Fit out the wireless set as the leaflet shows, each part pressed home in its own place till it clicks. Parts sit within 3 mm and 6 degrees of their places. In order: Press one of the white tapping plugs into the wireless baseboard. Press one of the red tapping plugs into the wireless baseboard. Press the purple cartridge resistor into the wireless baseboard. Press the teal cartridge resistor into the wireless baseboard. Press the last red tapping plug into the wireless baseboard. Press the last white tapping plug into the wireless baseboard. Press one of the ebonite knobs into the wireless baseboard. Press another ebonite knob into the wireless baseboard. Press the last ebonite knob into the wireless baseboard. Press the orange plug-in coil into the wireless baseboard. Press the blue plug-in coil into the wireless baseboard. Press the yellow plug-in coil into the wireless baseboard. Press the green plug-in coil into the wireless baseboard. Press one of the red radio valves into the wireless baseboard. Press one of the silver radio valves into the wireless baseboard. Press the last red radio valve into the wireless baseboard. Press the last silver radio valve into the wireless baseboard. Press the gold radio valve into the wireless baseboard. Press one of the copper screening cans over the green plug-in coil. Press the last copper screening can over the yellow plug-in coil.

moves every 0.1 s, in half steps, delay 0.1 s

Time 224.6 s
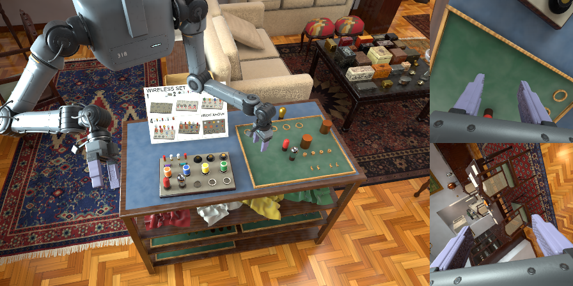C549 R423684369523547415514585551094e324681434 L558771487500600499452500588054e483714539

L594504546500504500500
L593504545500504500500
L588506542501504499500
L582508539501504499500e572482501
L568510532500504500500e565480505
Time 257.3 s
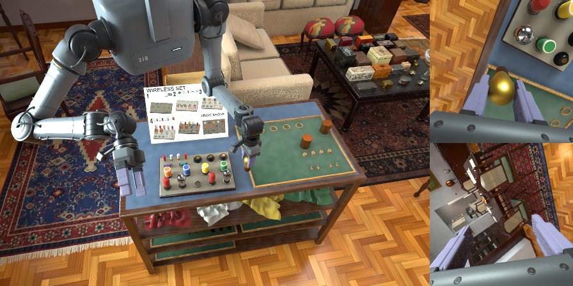C549 R444684362524547415514585551094e345681427 L534755448501600500461500592039e499714530

L396494476
L396496482500502500500
L397502489
L397508495
L398522502
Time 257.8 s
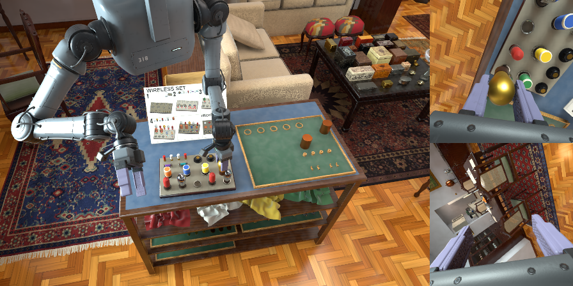C549 R444684362524547415514585551094e345681427 L506754442501600500462501592039e499714532

L403534508
L419552510499502501500
L440564509
L464564506
L483556502
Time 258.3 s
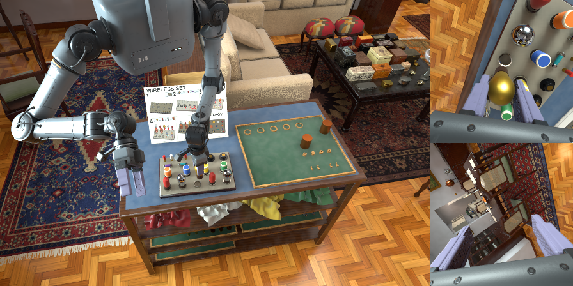C549 R444684362524547415514585551094e345681427 L482765444501600499462501593039e499714534

L494542500
L499530501
L501516501
hold
hold
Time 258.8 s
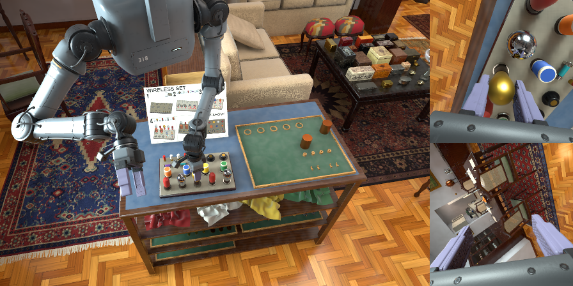C549 R444684362524547415514585551094e345681427 L480776445501600499462501593039e498714534

hold
L501502499
L503506497
L501510499
L500514500
L500516500
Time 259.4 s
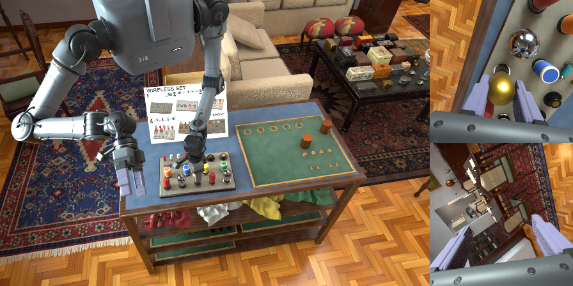C549 R444684362524547415514585551094e345681427 L480777445501600499462501593039e498714534

L500514500
L500514500
L500514500
L500512500
hold
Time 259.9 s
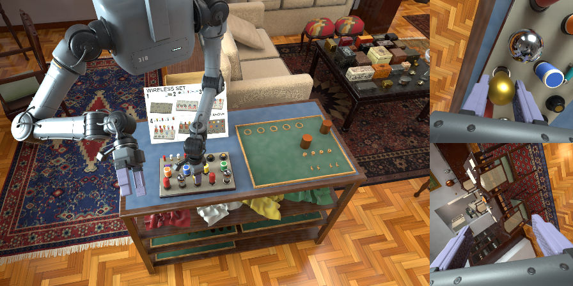C549 R444684363524547415514585551094e345681427 L480781445501600499462501593039e498714533

hold
L500504500
L500498500
L501496499
hold
hold
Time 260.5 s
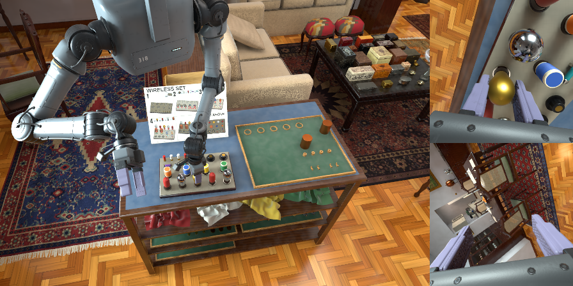C549 R444684362524547415514585551094e345681427 L480781445501600499462501593039e498714533

L501496499500500500515
hold
hold
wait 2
L499502501
hold
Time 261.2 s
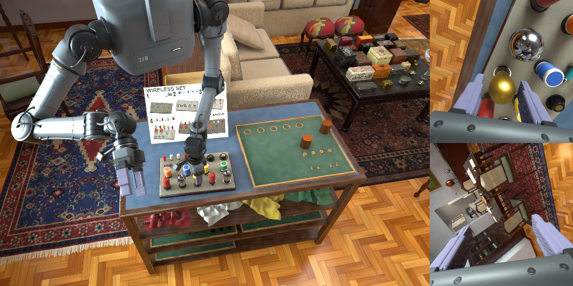C549 R444684362524547415514585551094e345681427 L481780445501600499462501593054e498714533

hold
hold
L500468500500500500510
L506440503
L536446518
L571466535
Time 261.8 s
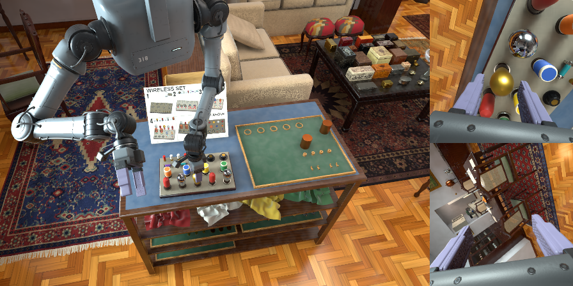C549 R444684362524547415514585551094e345681427 L482772445500600499462501593054e499714536

L593482545e494498549
L597492546501498499500
L597498546
L597498546
L594500546
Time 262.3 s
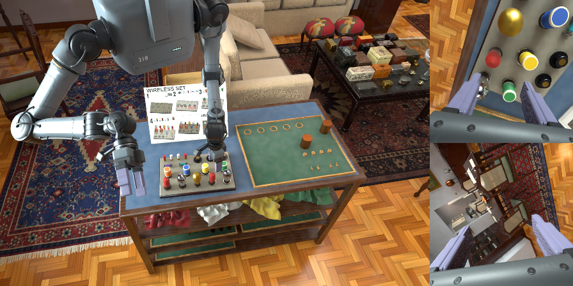C549 R444684362524547415514585551094e345681427 L504768456501600499462501592064e497714546

L594500546500498500500
L596500545
L597502546
L597500543
L596500545
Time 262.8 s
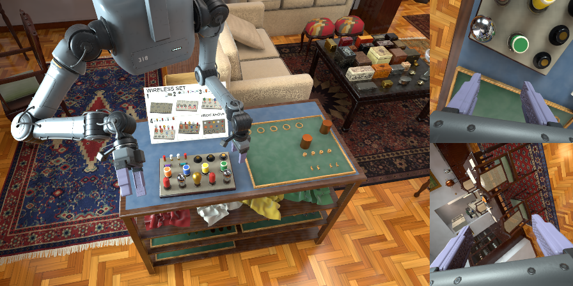C549 R444684362524547415514585551094e345681427 L534768470500600499461501592064e489713548

L596500545501498499500
L596500545
L597500543
L597500543
L597500543
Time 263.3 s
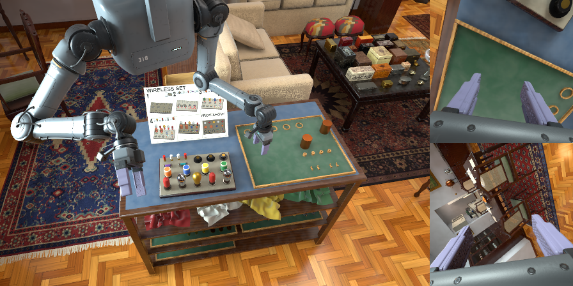C549 R444684362524547415514585551094e345681427 L558768481500600499460501592064e491714541

L596500545500498500500
L597498546
L597498546
L596500545
L596502545501498499500
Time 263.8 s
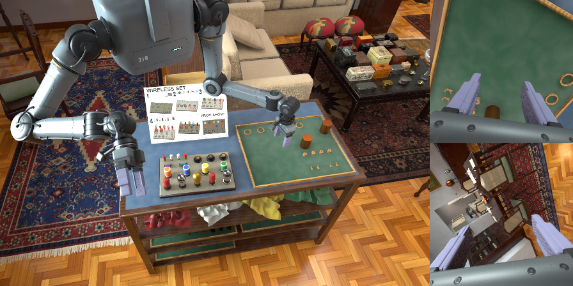C549 R444684362524547415514585551094e345681427 L585768493500600499459501591064e503714532

L596504545
L596506545
L590512542
L581520540
L561530531e565476514
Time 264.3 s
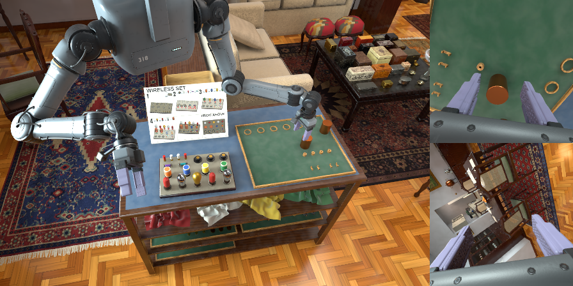C549 R444684362524547415514585551094e345681427 L611770504500600500459500591064e525710530

L542534519
L519532509
L506528503
hold
L500504500
